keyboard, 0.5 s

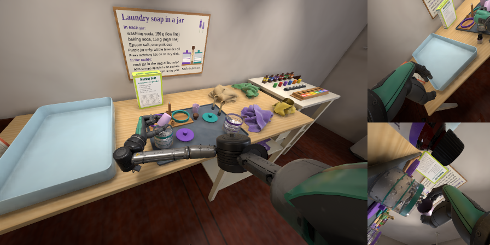R -77 367 439, 78 0 62, -62 -1 78, 37, tips 16 19 125, 24 72 125, 7 71 125, -10 43 56, -22 42 51. L -491 213 75, 1 100 0, 15 0 -99, 33, tips 15 -23 124, 24 -70 125, 7 -70 126, -10 -40 66, -21 -39 60. Base. Head -24 33. Camera 505, 3 64 77, 100 -5 0

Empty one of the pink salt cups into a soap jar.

R> x15 L> x1
